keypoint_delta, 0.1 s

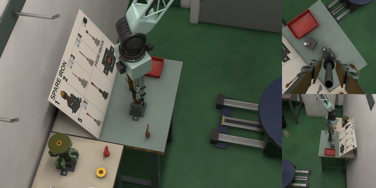R -82 1515 924, 0 100 0, 54 0 -84, 47. Camera 1675, -4 86 51, 100 4 0

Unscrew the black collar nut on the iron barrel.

R500500500513501481487501519
